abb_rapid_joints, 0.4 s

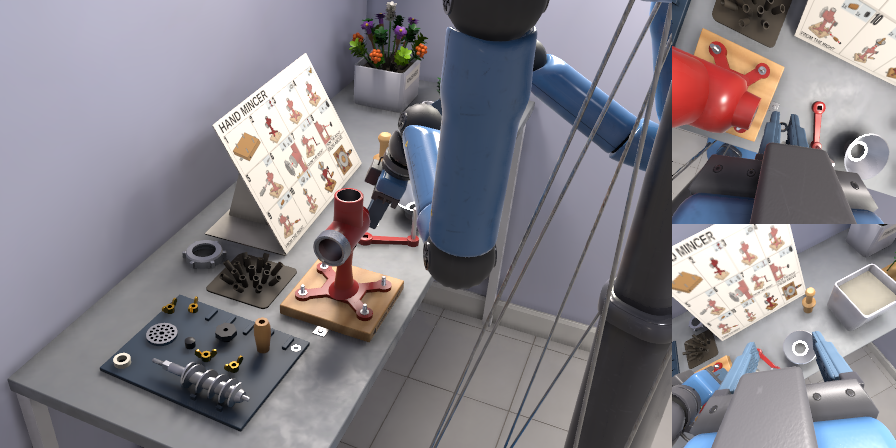R joints -18 -25 143 -13 -73 16, 414 -160 281, 73 0 -68, 0 -100 0, 78. L joints -40 -5 109 -19 -94 71, 401 38 128, 33 14 -93, 54 -84 7, 14. Torso joints 845. Base. Camera -384 931 901, 58 -59 -55, -71 -71 1
T_ROB_R: MoveAbsJ [-17.9,-24.8,143.4,-13.4,-73.2,16.3], vmax, fine, tool0;
T_ROB_R: g_MoveTo 77.7;
T_ROB_L: MoveAbsJ [-40.1,-5.0,109.2,-18.7,-93.9,70.8], vmax, fine, tool0;
T_ROB_L: g_MoveTo 13.8;
Set_torso [844.5];
Set_base [0.0,0.0,0.0];

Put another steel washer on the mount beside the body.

T_ROB_R: MoveAbsJ [-17.6,-24.7,143.3,-13.2,-73.1,16.1], vmax, fine, tool0;
T_ROB_L: MoveAbsJ [-43.2,-17.1,114.0,-19.2,-87.0,64.4], vmax, fine, tool0;
T_ROB_L: g_MoveTo 0.0;
Set_base [0.0,0.1,0.0];
